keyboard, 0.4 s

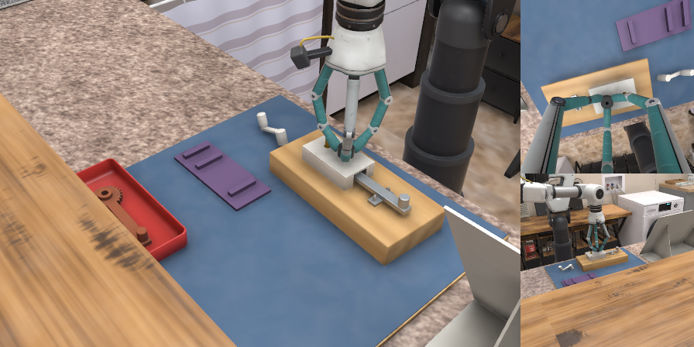R 121 541 698, 0 100 0, 14 0 99, 18, tips 0 -16 199, 13 8 199, -14 8 199. Camera 636, -1 64 76, 100 1 0

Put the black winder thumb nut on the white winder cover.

> f2 x15
